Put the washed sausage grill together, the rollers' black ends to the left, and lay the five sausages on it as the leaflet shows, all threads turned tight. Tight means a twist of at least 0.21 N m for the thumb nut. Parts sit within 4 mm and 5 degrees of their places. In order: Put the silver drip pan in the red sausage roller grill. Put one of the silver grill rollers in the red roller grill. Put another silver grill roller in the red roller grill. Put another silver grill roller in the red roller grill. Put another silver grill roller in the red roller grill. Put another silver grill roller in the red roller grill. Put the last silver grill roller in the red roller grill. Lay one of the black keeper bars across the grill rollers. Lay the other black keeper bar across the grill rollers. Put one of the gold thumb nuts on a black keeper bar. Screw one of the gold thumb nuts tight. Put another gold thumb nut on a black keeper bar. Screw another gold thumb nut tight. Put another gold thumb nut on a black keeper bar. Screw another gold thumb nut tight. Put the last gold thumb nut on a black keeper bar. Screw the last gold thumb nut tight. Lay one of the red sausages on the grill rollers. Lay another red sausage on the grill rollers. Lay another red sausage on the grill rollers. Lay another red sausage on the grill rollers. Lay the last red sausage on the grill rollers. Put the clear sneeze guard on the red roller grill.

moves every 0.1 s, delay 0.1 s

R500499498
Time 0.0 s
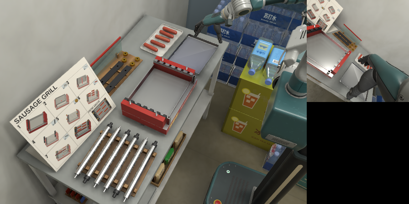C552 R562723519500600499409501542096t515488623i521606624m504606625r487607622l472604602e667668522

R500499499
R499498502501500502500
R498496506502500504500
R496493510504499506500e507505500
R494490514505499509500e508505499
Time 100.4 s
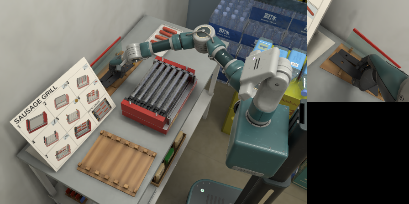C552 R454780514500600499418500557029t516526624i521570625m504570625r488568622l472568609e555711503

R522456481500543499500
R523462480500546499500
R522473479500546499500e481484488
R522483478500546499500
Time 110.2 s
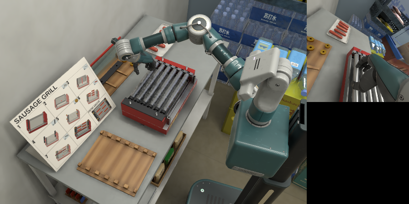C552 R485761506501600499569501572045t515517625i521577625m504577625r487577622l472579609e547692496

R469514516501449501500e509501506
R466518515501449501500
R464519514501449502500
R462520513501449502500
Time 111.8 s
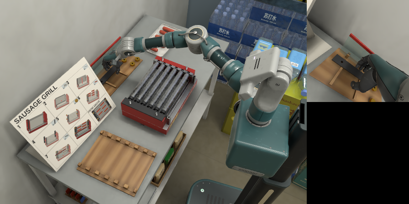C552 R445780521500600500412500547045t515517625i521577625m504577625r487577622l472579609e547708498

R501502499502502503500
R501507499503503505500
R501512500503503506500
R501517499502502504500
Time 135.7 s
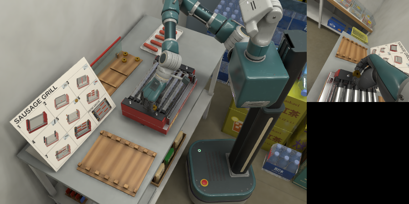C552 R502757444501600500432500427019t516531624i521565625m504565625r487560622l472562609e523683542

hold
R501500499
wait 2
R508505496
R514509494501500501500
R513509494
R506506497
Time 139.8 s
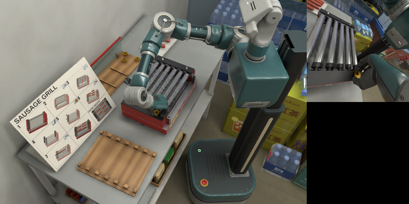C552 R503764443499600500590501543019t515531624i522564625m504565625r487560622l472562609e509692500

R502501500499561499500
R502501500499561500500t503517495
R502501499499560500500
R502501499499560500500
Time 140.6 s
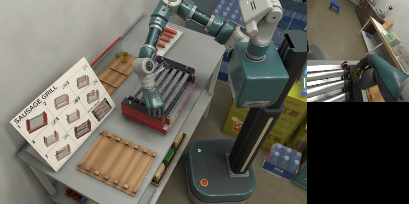C552 R504764443500600500536500407019t516531624i522564625m504565625r487560622l472562609e518685534

R501500499499520500500
hold
hold
hold
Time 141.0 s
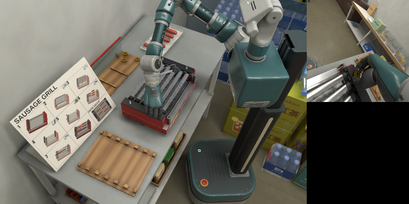C552 R504764443500600499512499401019t516530624i522564625m504565625r487560622l472562609e522676535

R501500499501488501500t501509498i499495499m500497499
R501501499501475501500t499500500i500499500m500499500
R501501499501459500500t500499500i500501500m500501500r500501500l500501500
R500501499501448500500t499499500i500502500m500502500r500502500l500502500
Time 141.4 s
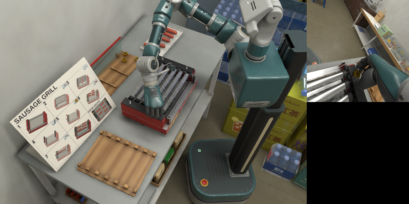C552 R504764443499600500534500406020t517529624i522565625m504565625r487560622l472562609e520681535

R500501498501441499500t499498500i500502500m500503500r500503500l500503500
R501500498500440499500t499497500i500502500m500503500r500504500l500504500e480519455
R502500498500440500500t499493500i500506500m500506500r500509500l500510500
R501500499501439500500r500509500l500511500
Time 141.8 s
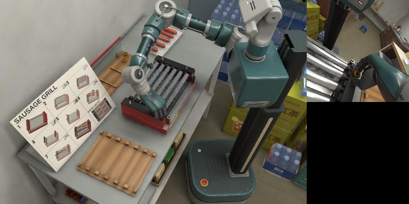C552 R504764443500600500591500458026t516527624i522568626m504568625r487564622l472565609e512693524

R501500499501439500500i499504500r500508500
R501500498501440500500
R501499498501440501500
R502499499501439501500e501493464
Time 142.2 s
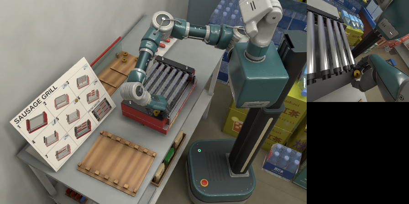C552 R504765443500600499587500548036t515521624i521573626m504573625r487573622l472575609e508695502

R502499499501439501500
R501499499501440501500e507477475
R501499499501440501500
R501499499501440501500e507477492
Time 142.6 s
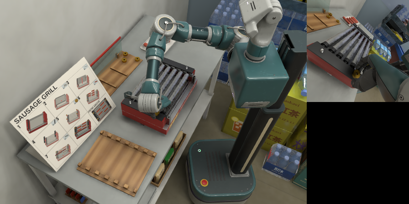C552 R504764443500600499533501595036t515521624i521573626m504573625r487573622l472575609e509691494

R501500499501440501500
R500499500501440501500
R501499500501441501500
R501499500500441500500
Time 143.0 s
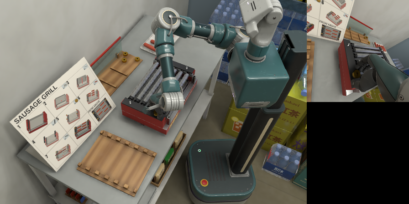C552 R504764443500600500443500582036t515521624i521573626m504573625r487573622l472575609e512681496

R501500500500441500500e503493537
R501500500500440500500
R501499500500440501500
R501499499500441501500
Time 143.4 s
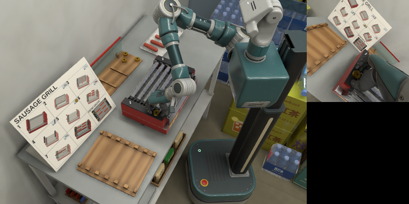C552 R504764443500600500403500523036t515521624i521573626m504573625r487573622l472575609e513679508

R501500500500441500500
R500500500500443500500t500503500i500496500m500498500r500496500l500497500e518500554
R499499500500452500500t500509500i500491500m500492500r500491500l500491500
R500499498499465501500t500512500i500488500m500489501r500488500l501488500
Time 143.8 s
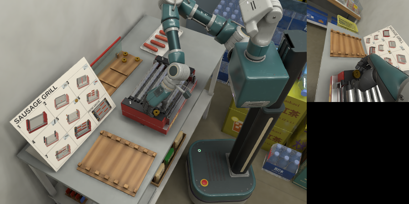C552 R504764443500600501416500445034t515522624i521571626m504572625r487571622l472574609e518679529

R500499498499481500500t500505500i500494500m500490500r500494499l501494500
R500500499499495500500t500499500i500499500m500495500r500496499l500495500
R500500499500510499500t500506498i500495498m500501499r500496500l500495500
R501500499500524499500t500514496i500491497m500500499
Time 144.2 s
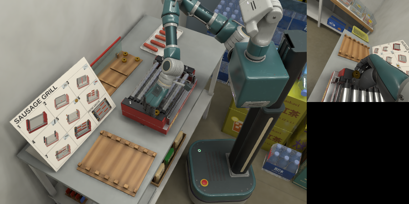C552 R504764443499600500430500428022t516526625i521565626m504562626r487562621l472564609e521678535

R501500499500541500500t500517495i500491497
R501500499500553500500t502516496i499491498m501497499e483501457
R500500499500559500500t503517495i499489497
R500499499500560500500t504518494i499488496m500496498e487499442
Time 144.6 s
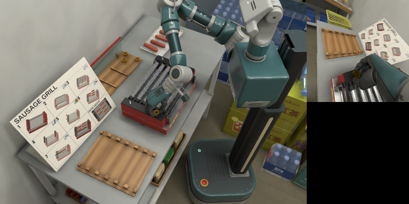C552 R504764443501600500402501479019t513529624i521564626m504563625r487559622l473560609e516680526

R500500499501561501500t505520494
R501500499501561500500
R501499499501561500500
R501499499500561500500
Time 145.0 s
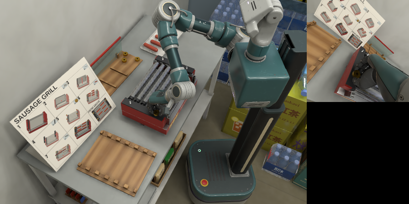C552 R504764443500600499419500558019t514530624i521564626m503563624r487559622l473560609e512681504

R501500499500560500500e498510472
R501500500500560499500e501502478
R501499500500561499500
R501499500500561499500e498509495
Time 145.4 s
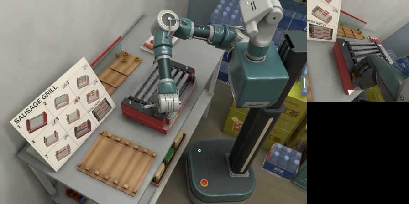C552 R504764443500600500499500600019t515530624i521565626m503563624r487559622l473560609e511686492

R501500500500560500500
R501499500500560500500
R501499501499560500500
R501500501499560500500
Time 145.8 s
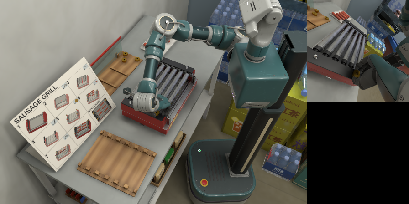C552 R504764443500600501566500575019t515530624i522565626m503563624r487559622l473560609e510689493

R501500501499560500500
R501500500499560500500
R502499500499560500500
R502499500499560500500
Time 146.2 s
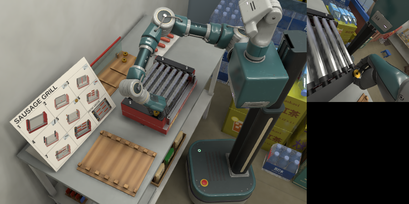C552 R503764443500600501600500491019t515530624i521565626m503562624r487559622l473560609e510691512

R501500500499560500500
R501499500499560500500t505519494i499486496
R501499500499560501500
R501499499499558501500
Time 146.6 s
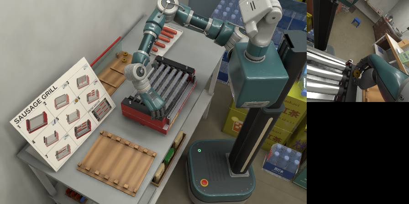C552 R504765443501600501560501420018t515530624i522565626m503563624r487559622l473560609e516686530

R501499499499548501500
R501499499499536501500
R501499499499520501500
hold
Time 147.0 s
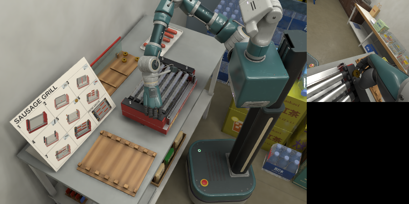C552 R504765443501600500511500401018t516530624i522565626m503562624r487559622l473560609e522674533

hold
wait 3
R502498498
hold
hold
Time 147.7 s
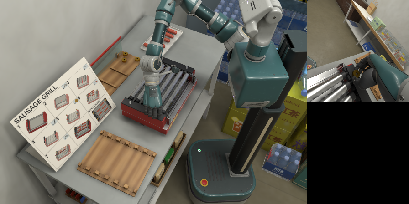C552 R504765443500600500511500401018t516530624i522565626m503562624r487559622l473560609e522673533

R501499498500488500500t502514496i499489497m501498500
R501499498501475500500t501505499i500496499m500499500
R501499499501459500500t499500500i500501500m500501500r500501500l500501500
R502500499501448500500t499499500i500501500m500502500r500502500l500502500e479535482
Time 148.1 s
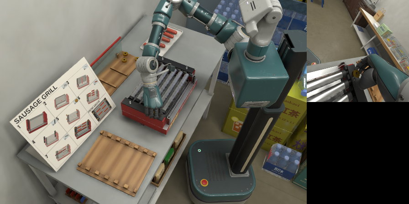C552 R504764443500600500532500405020t517529625i522566626m504562625r487559622l473560609e520679534

R502500499500441500500t499498500i500502500m500503500r500503500l500503500
R502501499500440500500t499498500i500502500m500503500r500503500l500503500
R502501499501440500500t499494500i500505500m500506500r500507500l500507500
R502501499501440500500t499492499i500506499m500507500r500512500l500510500
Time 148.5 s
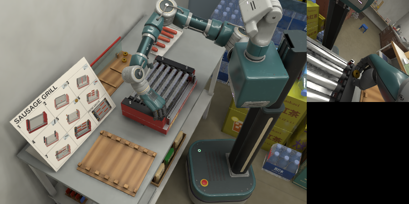C552 R504764443500600499591500458026t516526625i522568626m504565625r487562622l473563609e512691523

R502500499501440500500t499494499i500504499r500509500l500510500e492503450
R501500499501440500500t499498500m500504501r500507500l500507500
R501500499502440501500
R501500499502440501500
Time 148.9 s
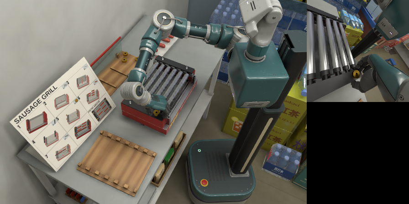C552 R504764443501600499592500539038t515520624i522573625m504572625r487573622l472574609e508693505

R501500499501440501500
R501500500501440501500
R501500500501440501500e505485488
R501499500501440501500
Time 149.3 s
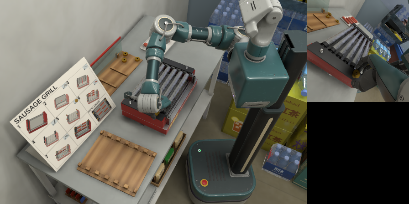C552 R504764443501600500523500597037t515521625i522573625m504573626r487574622l472575609e510690493

R501499499501440501500
R501499500500440501500
R500500500500440501500
R500500500500440501500
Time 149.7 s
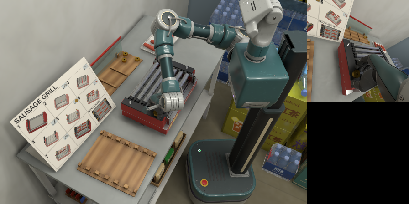C552 R504764443500600500452500588037t515521625i522573625m504573626r487574622l472575609e511685494

R501500499501440500500e505485534
R501499499501441500500
R501499500500441500500
R501500500500440500500e511498557
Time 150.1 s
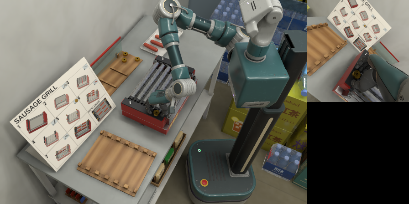C552 R504764442500600500401500513037t515521625i522573625m504573626r487574622l472575609e514679512

R501500501500440500500
R500500500500442500500t500505500i499498500m500497500r500496500l500497500e517502554
R500499499499452500500t500510500i499492500m500491500r500491500l500492500
R500499499499465500500t500512500i500489500m500488500r500488500l500488500
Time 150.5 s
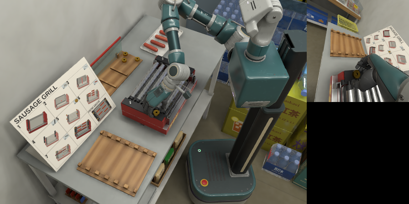C552 R504764443500600501416501445034t515523625i521572625m504572626r487572622l472573609e518679529

R500499499499481500500t500506500i500489500m500494500r500494500l500495500e508497513
R499499499499495500500t500499500i500498500m500498500r500495499l500495500
R500500499499511500500t500509497i500498499m501499499r500497500l500497500
R500500499500524500500t500517495i500495498m501496498
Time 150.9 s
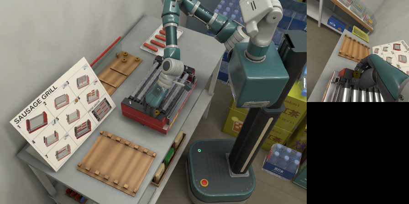C552 R504764443500600500431500428023t516527625i521565626m503564626r487562622l472564609e521678535

R501500499500539500500t500514496i500496498m500497498r500498500e487502473
R500500498500551500500t501514496i499495498m500496498
R500500498500558500500t501515496i499493498
R500499499500560500500t502517495i499492498m501496499e486501445
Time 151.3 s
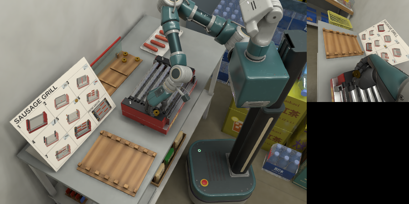C552 R504765443500600500403500476020t514530624i521565625m504564625r487560622l472562609e517679526

R500499499500560500500t503519494i499491498m501495499
R501499499500560500500t504520493m500495498
R501500499501559500500m500494498e494510458
R501500500501559500500t504519494i499490497
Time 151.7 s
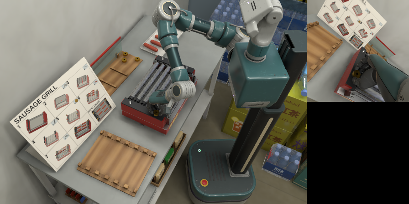C552 R504765443500600499422501563019t515530624i521565625m504564625r487560622l472562609e511682501

R501499500501560500500
R501500500500560499500e500504477
R501500500500559499500
R502499500500558500500
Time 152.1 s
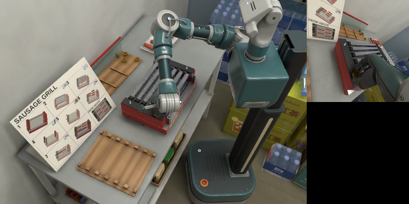C552 R503765443500600500484500599019t516530624i521565625m504563625r487560622l472562609e511685493

R502500500500558500500e496513502
R502500500499558500500t500518494
R502499500499558500500
R502499500499558500500
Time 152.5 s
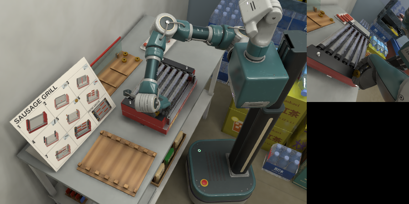C552 R503765443500600500560500580019t517530624i521566625m504563625r487560622l472562609e510688493

R502500500499559500500
R502500500499559500500
R502499500499558500500
R502500499499558500500
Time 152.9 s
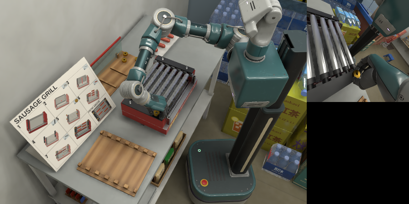C552 R503765443500600500599500510019t516530624i521565625m504563625r487560622l472562609e509691505

R502500499499558500500
R501499499499558500500
R501499499499558500500
R501499498499557501500
